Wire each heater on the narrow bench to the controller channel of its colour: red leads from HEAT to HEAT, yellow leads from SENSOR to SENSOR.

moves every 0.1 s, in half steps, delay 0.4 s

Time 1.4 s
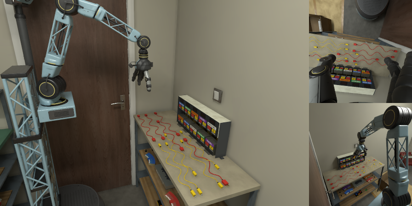C520 R483580564500600500457500590139t500417676i530625657m500580679r470625657e380462544

Rt500507500m500489500
Rt500508500m500488500
R500498500t500508500m500488500
R500490500t500509500m500488500e500490500
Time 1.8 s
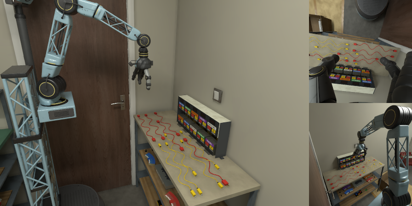C520 R483579564500600500457500590120t500425676i530625657m500568678r470625657e380462544

R498480499t500509500m500488500e500480500
R498474499t500509500m500488500e500472500
R500468500t500509500m500488500e502466501
R500460500t500509500m500488500e500460500
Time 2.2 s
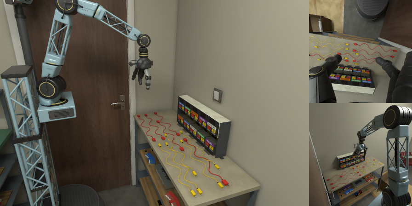C520 R483579564500600500457500590098t500433676i530625657m500554678r470625657e380462544

R500452500t500509500m500488500e498458499
R500448500t500510500m500488500e496458500
R500452500t500511500m500490500e497458501
R500458500t500512500m500496500e500458500
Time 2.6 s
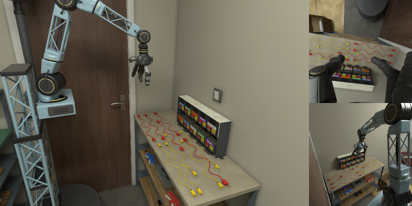C520 R483572564500600500457500590075t500443676i530625657m500541678r470625657e380456544

R500460500t500512500m500497500e501458498
R500460500t500512500e500458500
R500458500t500512500e500458500
R500456500t500501500m500498500e500458500
